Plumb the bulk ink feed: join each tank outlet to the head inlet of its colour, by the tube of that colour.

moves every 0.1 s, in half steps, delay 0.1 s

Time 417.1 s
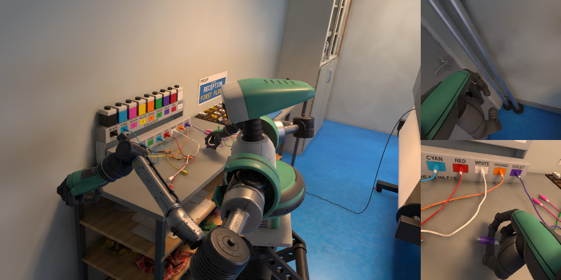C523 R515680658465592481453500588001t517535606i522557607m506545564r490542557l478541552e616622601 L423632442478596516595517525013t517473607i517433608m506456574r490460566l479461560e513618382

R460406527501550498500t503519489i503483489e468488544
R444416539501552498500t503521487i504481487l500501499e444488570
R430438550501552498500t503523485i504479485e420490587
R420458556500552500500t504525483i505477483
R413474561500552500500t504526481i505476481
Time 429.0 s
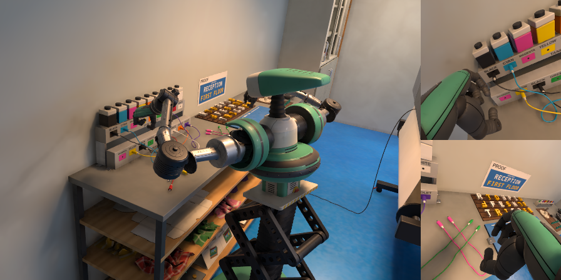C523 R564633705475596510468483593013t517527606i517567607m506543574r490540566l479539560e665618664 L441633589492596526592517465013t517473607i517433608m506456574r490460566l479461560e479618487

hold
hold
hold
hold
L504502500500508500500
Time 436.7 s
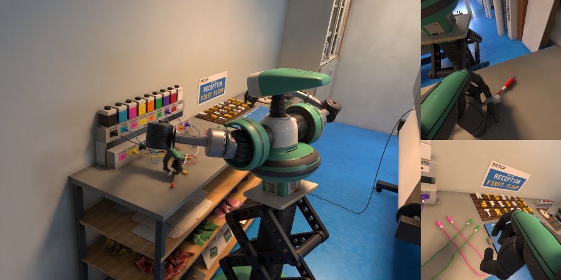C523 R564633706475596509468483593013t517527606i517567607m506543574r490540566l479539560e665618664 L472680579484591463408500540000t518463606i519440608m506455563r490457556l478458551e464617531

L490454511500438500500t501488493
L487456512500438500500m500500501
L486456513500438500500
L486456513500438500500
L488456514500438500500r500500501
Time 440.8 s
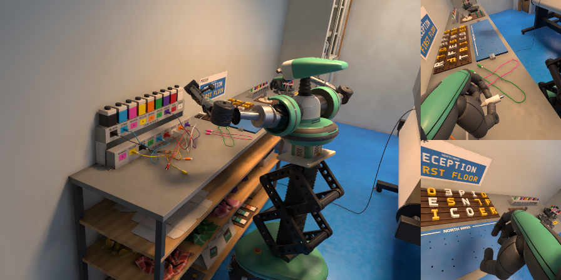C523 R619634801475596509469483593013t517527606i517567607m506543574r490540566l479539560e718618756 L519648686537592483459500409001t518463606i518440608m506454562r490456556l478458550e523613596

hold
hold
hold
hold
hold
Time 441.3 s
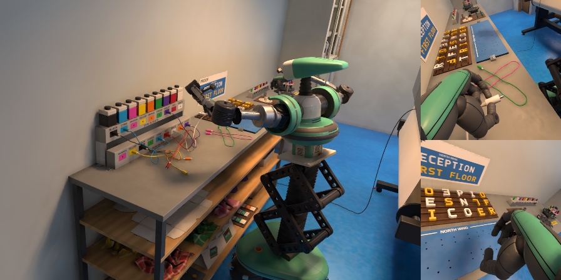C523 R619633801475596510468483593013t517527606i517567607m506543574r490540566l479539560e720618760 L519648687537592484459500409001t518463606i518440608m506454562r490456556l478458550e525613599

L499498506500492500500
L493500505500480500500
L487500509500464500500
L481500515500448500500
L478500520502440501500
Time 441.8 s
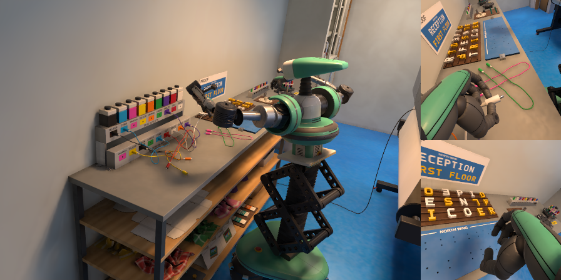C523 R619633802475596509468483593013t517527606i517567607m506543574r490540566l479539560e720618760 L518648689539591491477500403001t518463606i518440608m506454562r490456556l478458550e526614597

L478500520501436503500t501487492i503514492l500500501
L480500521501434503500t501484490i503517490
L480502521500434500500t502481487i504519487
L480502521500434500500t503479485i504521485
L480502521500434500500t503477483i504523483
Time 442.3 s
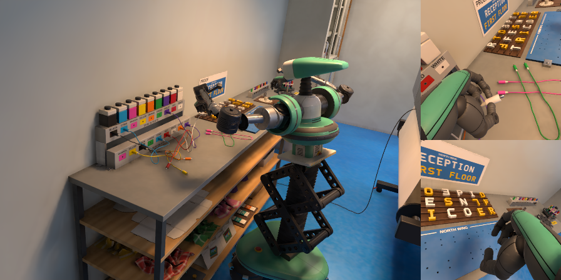C523 R619633802475596510469483593013t517527606i517567607m506543574r490540566l479539560e720618760 L512649696537592514535500406001t518463606i519440608m506454562r490456556l477458551e530617588

L480500521502434501500t504474480i506525480
L481500524500434500500
L481502524500434500500
L481502524499434502500
Re500500500 L481502524499434502500e479476537
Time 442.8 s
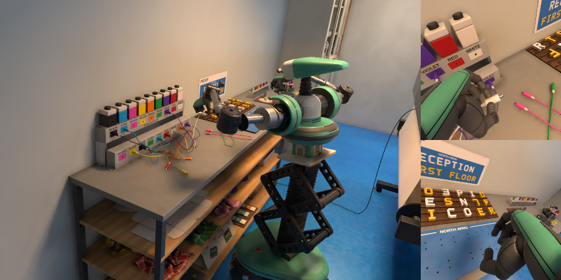C523 R619633802475596510469483593013t517527606i517567607m506543574r490540566l479539560e720618760 L506649703522592533582500443000t518462606i518440608m506454562r490456556l477458551e530617588

L481502524500434500500
L481502524500434500500
L481504524498434499500
L480504526498432499500
L480504526498432499500e478466592
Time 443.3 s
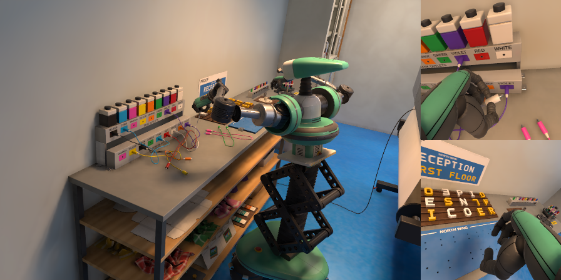C523 R619633802475596510469483593013t517527606i517567607m506543574r490540566l479539560e720618760 L500650709500592539600500499000t518462606i518440608m506454562r490456556l477458551e524611602

L480504526500434500500e484468597
L480502526499434502500e491470601
L480504526498434499500
L479504528498434499500t503478483i506523483
L479504528498434499500t503475481i506525480
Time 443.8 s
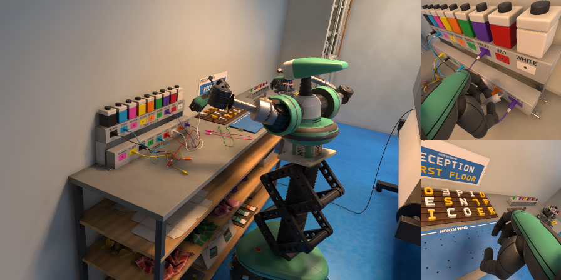C523 R619633802475596510469483593013t517527606i517567607m506543574r490540566l479539560e720618760 L494651716478592532583500557000t518462606i518440608m506454562r490456556l477458551e520604627

L478504525500438500500
L476506526500450500500
L474506525500466500500
L476506521500484500500e513500540
L480504512
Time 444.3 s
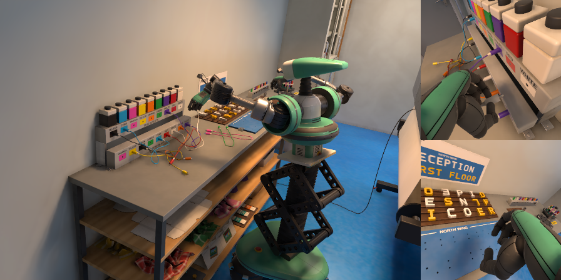C523 R619633802475596510469483593013t517527606i517567607m506543574r490540566l479539560e720618760 L487653722467593519550500587000t517462606i518440608m506454562r490456556l477458551e523605650

L488500505501500503500t503479484i505523483r500500499
Lt503482488i504519487m500500498r500499498l500500499
L500500500500500500500t502486491i503516490l500499498
Lt501489493i502513492m500500499r500500499l501500499
Lm500500501
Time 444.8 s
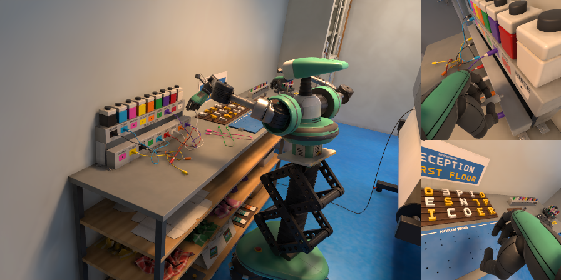C523 R619633802475596509469483593013t517527606i517567607m506543574r490540566l479539560e720618760 L485653723467592519549500587000t517463606i519440608m506454561r490456554l477457549e524605653

hold
hold
Lr500500501l500500501
hold
L489500503499498497500
L475500510496498494500
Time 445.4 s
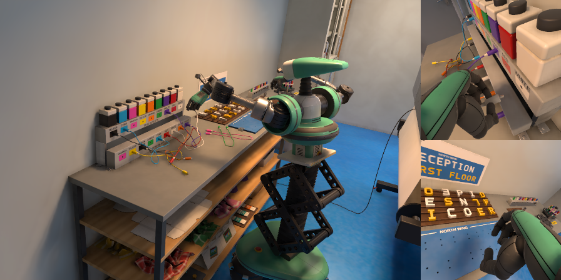C523 R619633802475596509469483593013t517527606i517567607m506543574r490540566l479539560e720618760 L485653723467592519549500587001t517463606i518440608m506454562r490456555l478458550e524605653

L469500513496498494500
L470500514496498495500
L476500512497498496500
L481500511
L486498506
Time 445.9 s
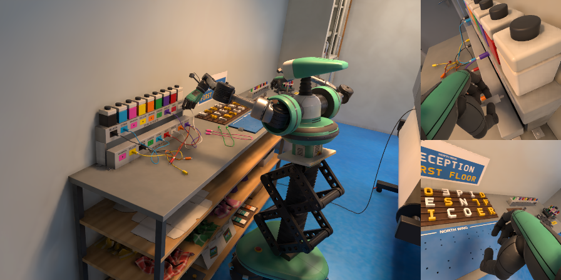C523 R619633802475596510469483593013t517527606i517567607m506543574r490540566l479539560e720618760 L478653726471595515548500588001t517463606i518440608m506454562r490456555l478458550e527606660

L491498504
L494500504
L494500504
L492500507502496501500t502487492i503514491m500501501
L487500512502492501500t503484490i504516489
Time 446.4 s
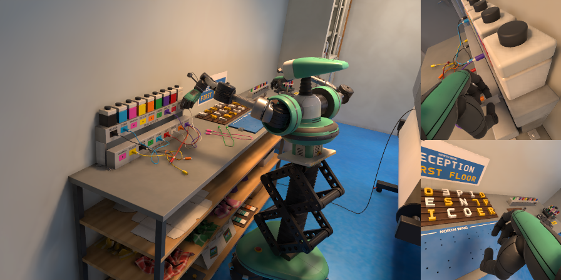C523 R619633802475596510469483593013t517527606i517567607m506543574r490540566l479539560e720618760 L476653728471595515548500588001t516463606i518440608m506454562r490456555l478458550e528607662

L487500512500492500500t504482488i504519487
Lt505479487i505521485
Lt506477485i506523483
Lt506475482i506525480
hold
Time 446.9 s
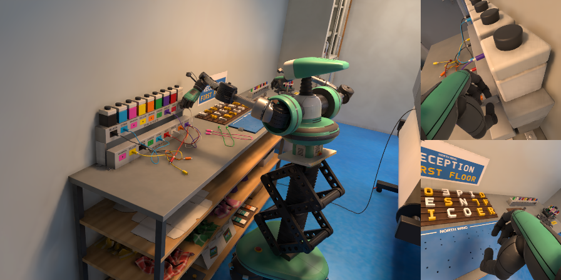C523 R620633802475596510469483593013t517527606i517567607m506543574r490540566l479539560e720618760 L475653729471595514543500590000t515463605i518440608m506455563r490456555l478458550e530608666

L489502503500498500500
L484502505500494500500
L479504510500492500500
L475504510499490502500
L475504510500492500500
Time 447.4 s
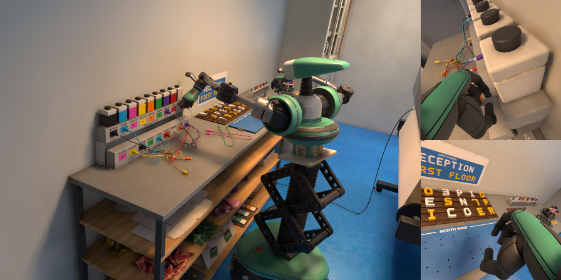C523 R620633802475596510469482593013t517527606i517567607m506543574r490540566l479539560e720618760 L474653729470595513540500592000t514462605i518440608m506455563r490456555l478458550e531609669

L481504506500496500500
hold
hold
hold
L489504499500504500500
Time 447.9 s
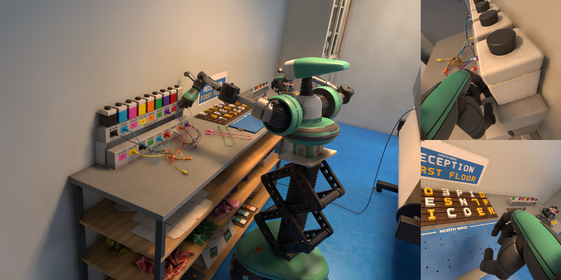C523 R620633802475596510469482593013t517527606i517567607m506543574r490540566l479539560e720618760 L473653730469594512537500593000t513461604i518440608m506455563r490456555l478458550e533610672

L496502495500510500500
L501502494500512500500
L505502491500512500500
L505500491
hold
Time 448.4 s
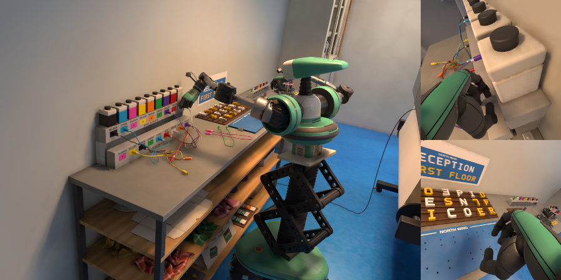C523 R619634802475596509469483593013t517527606i517567607m506543574r490540566l479539560e720618760 L474653729470594515545500589000t516462605i519441607m506455563r490456555l478458550e529608665

Lt505475481i505524482
hold
L503500495t504480487i504520487
Lt501493496i501508496
L502500496t500501500i499500500
Lt500501500i500499500
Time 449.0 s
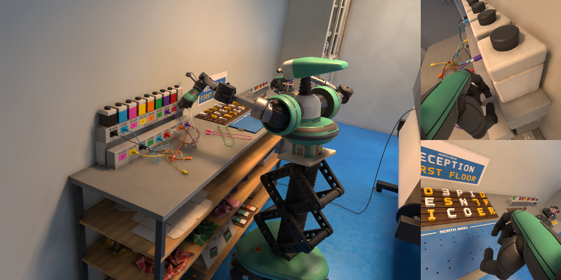C523 R619634802475596509469483593013t517527606i517567607m506543574r490540566l479539560e720618760 L474653729470594515545500589000t516463605i519441608m506455563r490456555l478458550e529608665

L501502498t500501500i500498500
L498500499t500501500i500497500
L498500499t500506500i500494500m500500502r500501501l500501501
Lt500509502i499494500m500501506r500503503l500501502
Lt501508501i499497500r500504505l501501504
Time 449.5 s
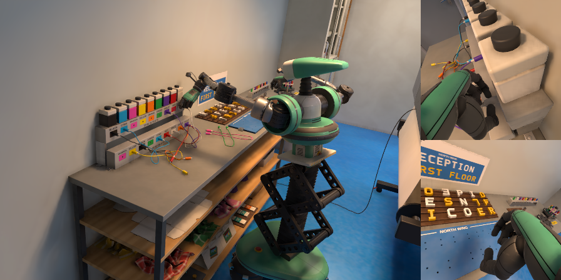C523 R619634802475596509468483593013t517527606i517567607m506543574r490540566l479539560e720618760 L474653729470594515545500589006t516467606i518436608m506455563r490457556l478458551e529608665

L503498499t501503500m500500506r500502506l501502506
L510490494t501499500m500500506l501501503
L519480485498504499500l500500502e491478478
L527470469496514498500t500499500r500500502l500500502
L534466455496528498500m500500501r500500502
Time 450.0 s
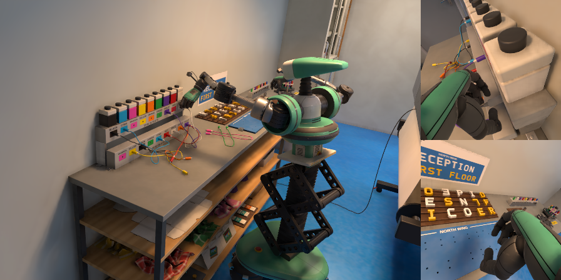C523 R619634802475596509469483593013t517527606i517567607m506543574r490540566l479539560e720618760 L476652727470594515546501589013t517473607i517433608m506456573r490460563l478460556e528606662

L535466448494544499500m500500501r500500502
L533468445491556500500r500500502l501500501
L528472445491562500500
L526474444491562500500l500501501e491494385
L526476444490562502500l500501501e499502383
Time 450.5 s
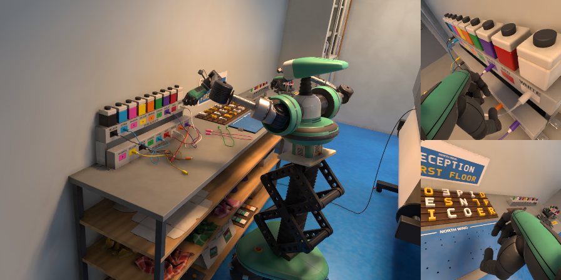C523 R619633802475596509468483593013t517527606i517567607m506543574r490540566l479539560e720618760 L484643714477595520577505563013t517473606i517433608m506457574r490460566l479460559e521601636

L527476442491564504500e506514382
L526476441493564505500e515522378
L524476440493562505500
L521478441495562506500
L520482443495560506500
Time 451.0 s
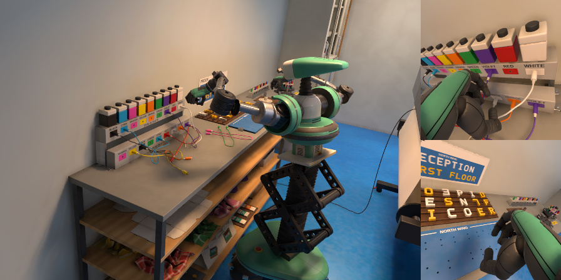C523 R619633802475596509468483593013t517527606i517567607m506543574r490540566l479539560e720618760 L491637699486596523599512510013t517473606i517433608m506457574r490460566l479461560e524605605

L518484451496552507500
L514486460497542505500
L509490473498530504500
L506494483499518502500
hold
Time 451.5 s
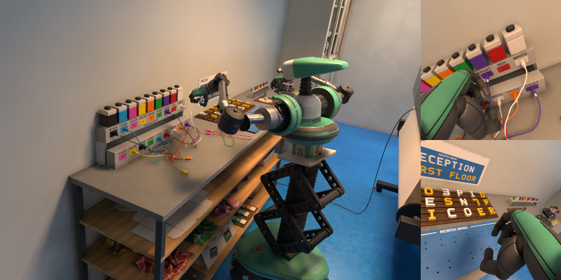C523 R619633802475596509469483593013t517527606i517567607m506543574r490540566l479539560e720618760 L496633687491596526593517467013t517473606i517433608m506457574r490460566l479461560e533616585

L499500497500502500500
hold
L500500500
B500501501
B499507510
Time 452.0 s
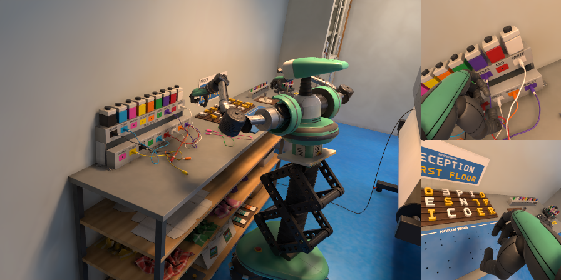C523 R619633802475596510469483593013t517527606i517567607m506543574r490540566l479539560e720618760 L496633686491596526592518464013t517473606i517433608m506457574r490460566l479461560e534617583

B497517525
B495528543
B493536556
B492542564
L498500495 B491543566
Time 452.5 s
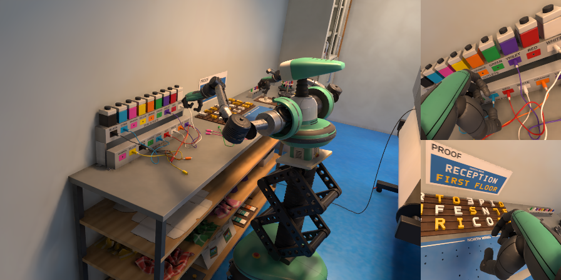C523 R592634787474596506456483588013t517527606i517567607m506543574r490540566l479539560e702618759 L486633656488596524596518477013t517473606i517433608m506457574r490460566l479461560e536617563

B492539561
B493532551
B496523537
B498512520
B500507512
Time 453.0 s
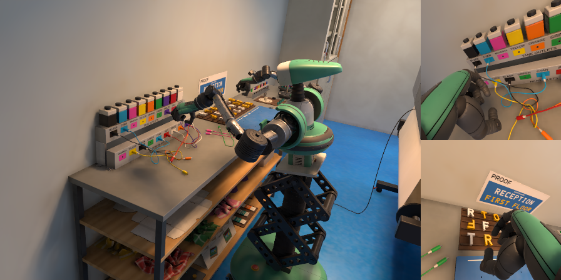C523 R559633760474596502441482578013t517527606i517567607m506543574r490540566l479539560e669618753 L479633611484596522598518495013t517473606i517433608m506457574r490460566l479461560e547617528

B502514520
B504526537
B505538553
B505545562
B506547565
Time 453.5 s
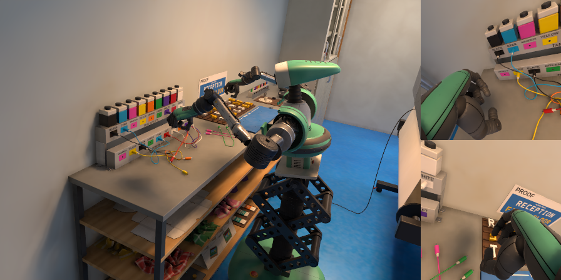C523 R537634742473596497431483570013t517527606i517567607m506543574r490540566l479539560e650618748 L475633584481596519598518507013t517473606i517433608m506457574r490460566l479461560e552617511

B505544561
B504536552
B503525537
B502512520
hold
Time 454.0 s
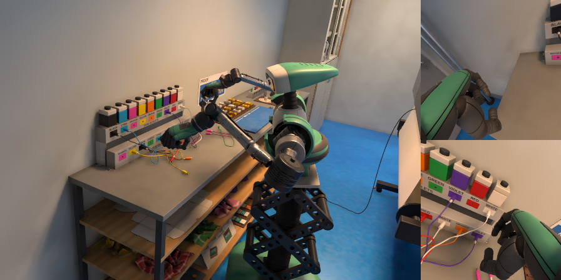C523 R507633705475597494419483557013t517527606i517567607m506543574r490540566l479539560e615618733 L476633539478596516595518526013t517473606i517433608m506457574r490460566l479461560e567617481

hold
hold
hold
hold
hold
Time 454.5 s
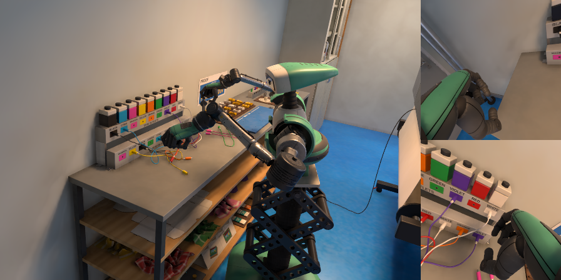C523 R507633706474596493419483556013t517527606i517567607m506543574r490540566l479539560e613618732 L476633540478596516595518526013t517473606i517433608m506457574r490460566l479461560e568617480

hold
hold
R497502489
R488506471498498499500
R475514447496496500500
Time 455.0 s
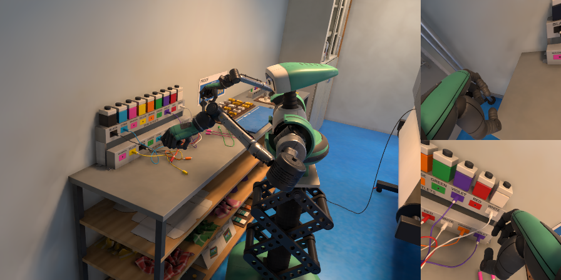C523 R506634705475596493419483556013t517527606i517567607m506543574r490540566l479539560e613618732 L476633540478596516595518526013t517473606i517433608m506457574r490460566l479461560e568617479

R467520427493496501500
R463524414491496500500
R461528408492494498500
R460530408492494498500
R460530408491494500500e418508481
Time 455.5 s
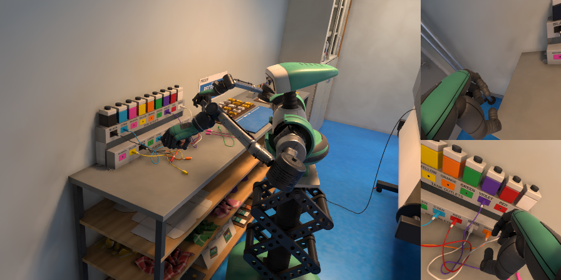C523 R497640684476596485416487553013t517527606i517567607m506543574r490540566l479539560e596620731 L476633540478596516595518526013t517473606i517433608m506457574r490460566l479461560e568617479

R460532408489494499500
R461534408491494500500
R460538410491494500500
R462538411491494500500
R462544411489494499500
